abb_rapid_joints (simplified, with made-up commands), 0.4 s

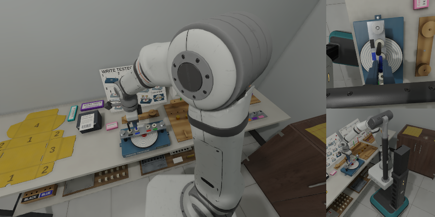R joints -42 13 119 1 48 116, 377 291 1026, -1 1 -100, 97 26 0, 8. Torso joints 514. Base. Camera 3 150 1544, 68 0 -74, 0 -100 0
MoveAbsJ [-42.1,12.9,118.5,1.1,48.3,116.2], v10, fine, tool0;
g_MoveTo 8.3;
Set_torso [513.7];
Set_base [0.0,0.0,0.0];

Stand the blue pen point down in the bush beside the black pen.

MoveAbsJ [-42.1,12.9,118.5,1.1,48.3,115.7], v10, fine, tool0;
g_MoveTo 28.3;
Set_base [-0.2,0.0,0.0];
